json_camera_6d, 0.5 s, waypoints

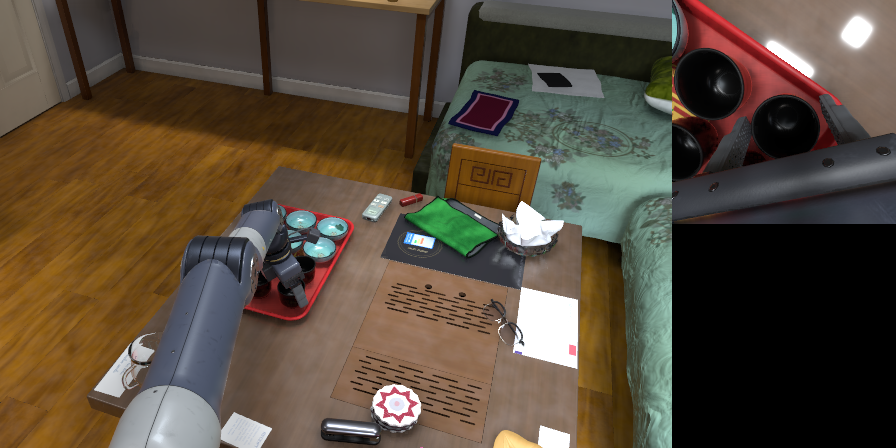R -94 146 1284, 23 70 68, 51 51 -69, 76. Base. Camera 930, 1 -80 -60
{"arm": {"position": [-0.094, 0.146, 1.284], "rotation": [0.833, -0.501, 0.237, 0.506, 0.513, -0.694], "gripper": 0.076}, "base": [0.000, 0.000, 0.000]}

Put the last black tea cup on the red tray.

{"arm": {"position": [-0.095, 0.094, 1.232], "rotation": [0.833, -0.497, 0.242, 0.506, 0.510, -0.695], "gripper": 0.110}, "base": [0.000, 0.000, 0.000]}
